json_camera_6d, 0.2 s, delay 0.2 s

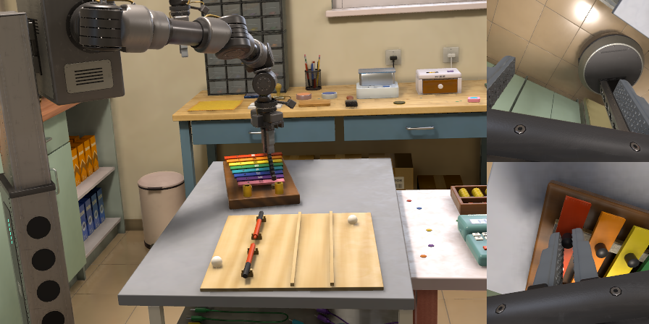R 78 -41 2150, 7 96 27, 55 19 -81, 12. L -200 -371 2328, 6 96 27, 13 26 -96, 110. Base. Camera 1413, -7 -96 -27
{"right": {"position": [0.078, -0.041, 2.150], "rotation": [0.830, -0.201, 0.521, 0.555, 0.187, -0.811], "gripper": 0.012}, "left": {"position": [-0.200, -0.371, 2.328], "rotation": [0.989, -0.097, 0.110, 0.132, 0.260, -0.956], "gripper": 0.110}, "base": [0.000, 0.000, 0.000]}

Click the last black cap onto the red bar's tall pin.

{"right": {"position": [0.080, -0.021, 2.156], "rotation": [0.830, -0.204, 0.519, 0.553, 0.186, -0.812], "gripper": 0.000}, "left": {"position": [-0.205, -0.371, 2.325], "rotation": [0.989, -0.102, 0.108, 0.132, 0.262, -0.956], "gripper": 0.110}, "base": [0.000, 0.000, 0.000]}
